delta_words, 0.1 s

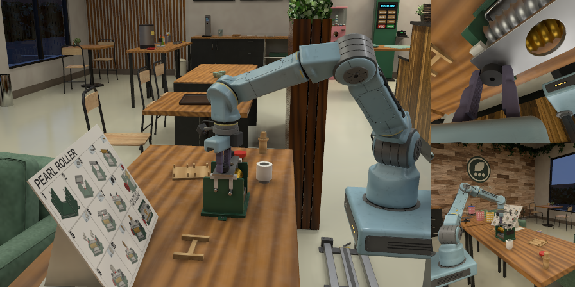R 26 403 1202, 0 100 -1, 53 1 85, 27. Base. Camera 547, 0 27 96, 100 0 0

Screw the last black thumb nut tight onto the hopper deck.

R right 2 down 2 away 8 tipaway 1 open 12 B500500500
